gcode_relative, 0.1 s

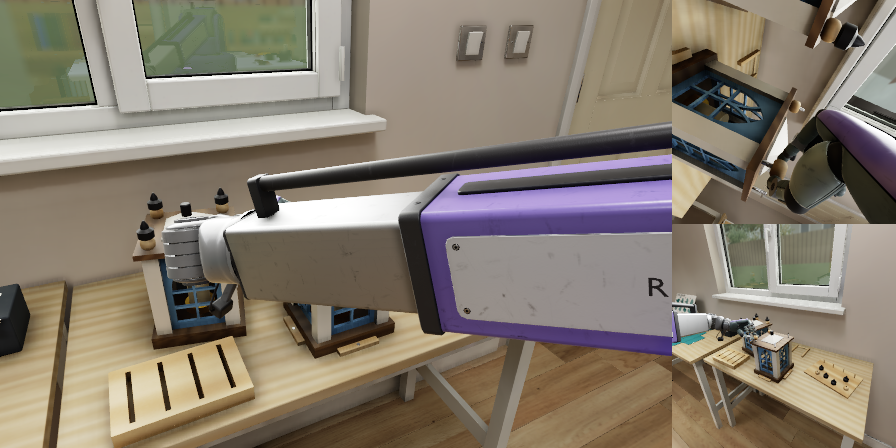R 652 184 219, -4 -94 -33, 100 -4 1, 1, tips 15 31 122, 16 62 122, 7 32 74, -8 28 69, -16 30 60. Base. Camera 84 392 550, 82 -35 -44, -39 -92 1

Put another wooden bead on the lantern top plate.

G91 G1 X0.0 Y-0.1 Z-3.4 A0.0 B0.0 C0.0 S0.0
